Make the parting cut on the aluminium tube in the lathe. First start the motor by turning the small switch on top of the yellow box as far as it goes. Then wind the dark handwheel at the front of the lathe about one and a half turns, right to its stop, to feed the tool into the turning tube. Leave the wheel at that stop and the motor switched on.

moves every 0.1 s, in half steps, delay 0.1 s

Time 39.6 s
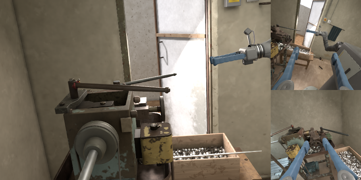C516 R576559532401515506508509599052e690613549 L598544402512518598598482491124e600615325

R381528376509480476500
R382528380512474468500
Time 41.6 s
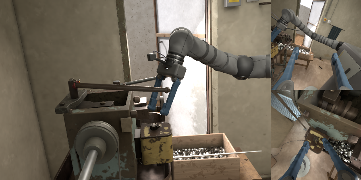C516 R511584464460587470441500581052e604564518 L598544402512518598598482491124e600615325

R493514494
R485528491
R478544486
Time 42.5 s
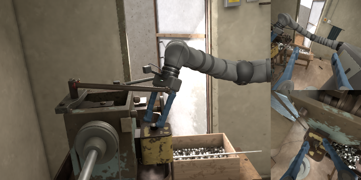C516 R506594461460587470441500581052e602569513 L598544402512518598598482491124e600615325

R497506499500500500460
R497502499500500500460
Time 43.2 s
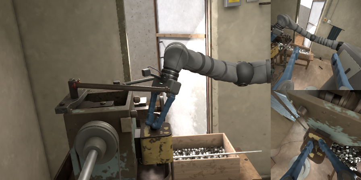C516 R506596460460587470441500581022e602570513 L598544402512517598598482491124e600615325

R497498503501548502500e503486512
R496498506501562502500e501470513
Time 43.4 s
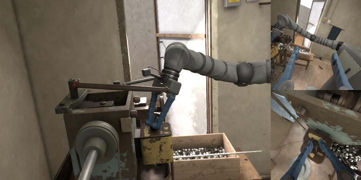C516 R506596460459587472445500583022e602570513 L598544402512518598598482491124e600615325

R496498506501574502500e499454507
R496498506501580502500e494438496
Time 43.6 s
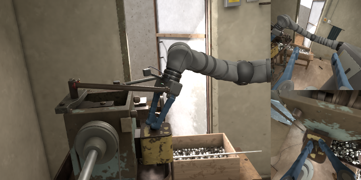C516 R505596460455587479458500591022e602568514 L598544402512517598598482491124e600615325

R497498508501584502500e489424485
R499498507500584500500e485416472
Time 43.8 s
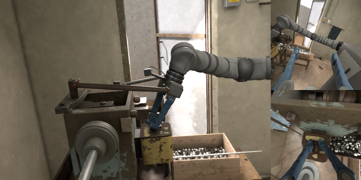C516 R505596461451587488477500597022e602564514 L598544402512517598598482491124e600615325

R499498507500582500500e483416457
R499498507500576500500e483420448
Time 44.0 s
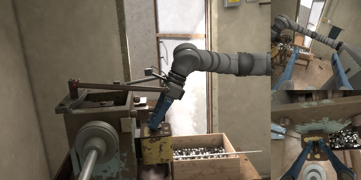C516 R505596461450587499499500600022e601558513 L598544402512518598598482491124e600615325

R499498507501568502500e484432446
R499498507501556502500e487444447
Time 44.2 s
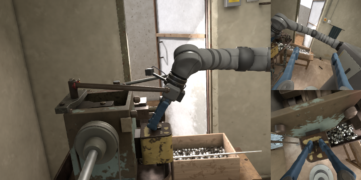C516 R505596461451587510520500598022e599552509 L598544402512518598598482491124e600615325

R501498506501544502500e489462457
R500498504501532502500
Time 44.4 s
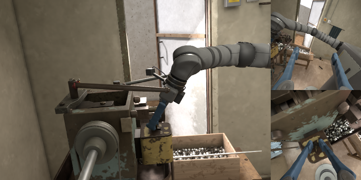C516 R505596462453587518536500593022e598547505 L598544402512518598598482491124e600615325

R500498504
R500498504500512500500
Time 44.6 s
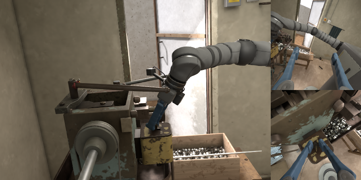C516 R505596462455586522545500590022e598545502 L598544402512518598598482491124e600615325

hold
hold
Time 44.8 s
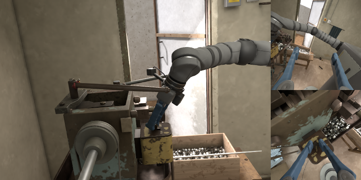C516 R505596462455586524548500588022e598545501 L598544402512518598598482491124e600615325

hold
hold
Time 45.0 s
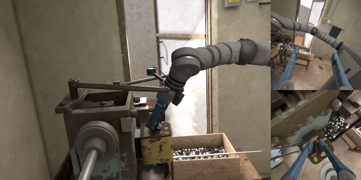C516 R505596462456586524548500588022e597545501 L598544402512517598598482491124e600615325

hold
hold
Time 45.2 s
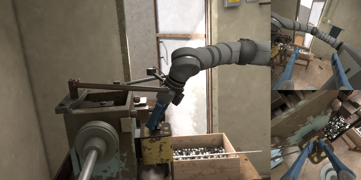C516 R505596462456586524548500588022e597545501 L598544402512517598598482491124e600615325

hold
hold
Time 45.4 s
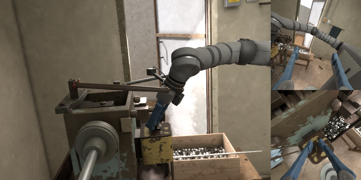C516 R505596462456586524548500588022e597545501 L598544402512517598598482491124e600615325

hold
hold
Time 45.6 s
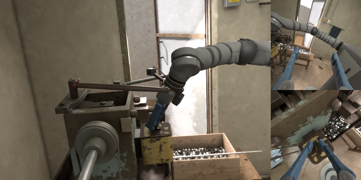C516 R505596462456586524548500588022e597545501 L598544402512517598598482491124e600615325

hold
hold
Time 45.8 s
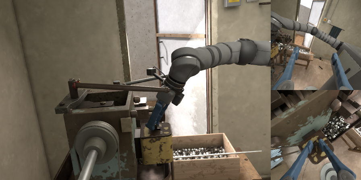C516 R505596462456586524548500588022e597545501 L598544402512517598598482491124e600615325

hold
hold
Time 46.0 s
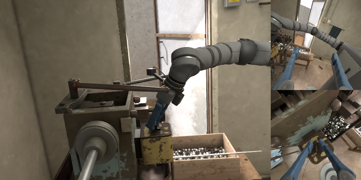C516 R505596462456586524548500588022e597545501 L598544402512517598598482491124e600615325

hold
hold
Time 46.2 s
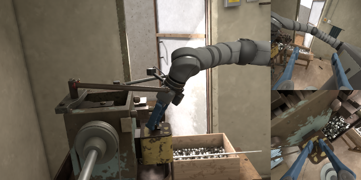C516 R505596462456586524548500588022e597545501 L598544402512517598598482491124e600615325

hold
hold
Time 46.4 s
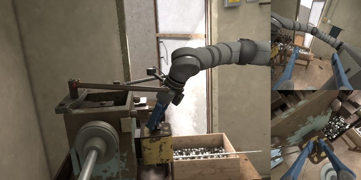C516 R505596462456586524548500588022e597545501 L598544402512517598598482491124e600615325

hold
hold
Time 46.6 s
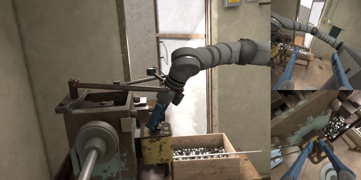C516 R505596462456586524548500588022e597545501 L598544402512517598598482491124e600615325

hold
hold
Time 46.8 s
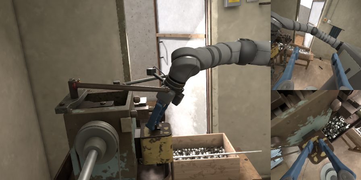C516 R505596462456586524548500587022e597545501 L598544402512517598598482491124e600615325

hold
hold
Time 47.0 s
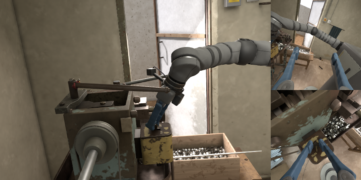C516 R505596462456586524548500587022e597545501 L598544402512517598598482491124e600615325

hold
hold
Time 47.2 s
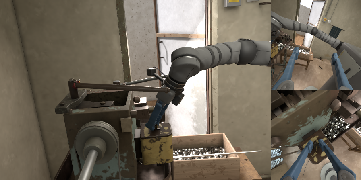C516 R505596462456586524548500587022e597545501 L598544402512517598598482491124e600615325

hold
hold
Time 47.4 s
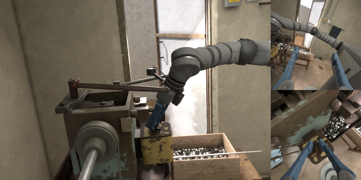C516 R505596462456586524548500587022e597545501 L598544402512517598598482491124e600615325

hold
hold
